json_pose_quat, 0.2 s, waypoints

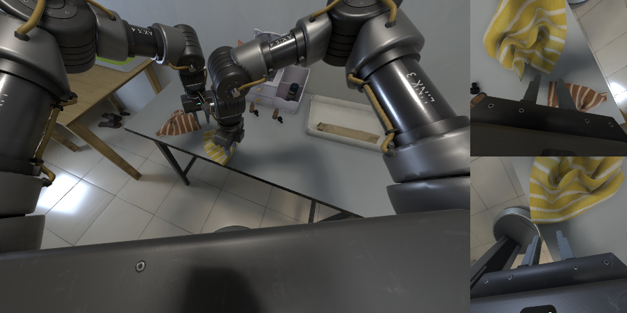R 450 -18 87, 0 0 -100, 84 -55 0, 31. L 600 86 87, 0 0 -100, -21 98 0, 32. Base. Head -5 58. Camera 119 -6 559, 53 -5 -85, -9 -100 0
{"right": {"position": [0.450, -0.018, 0.087], "rotation": [0.000, 0.880, 0.474, 0.000], "gripper": 0.031}, "left": {"position": [0.600, 0.086, 0.087], "rotation": [0.001, 0.104, -0.995, -0.001], "gripper": 0.032}, "base": [0.000, 0.000, 0.000], "head": [-0.089, 1.011]}

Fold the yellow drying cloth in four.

{"right": {"position": [0.442, 0.009, 0.080], "rotation": [0.000, 0.894, 0.447, 0.000], "gripper": 0.024}, "left": {"position": [0.598, 0.090, 0.078], "rotation": [0.001, 0.039, -0.999, -0.001], "gripper": 0.024}, "head": [-0.090, 1.010]}
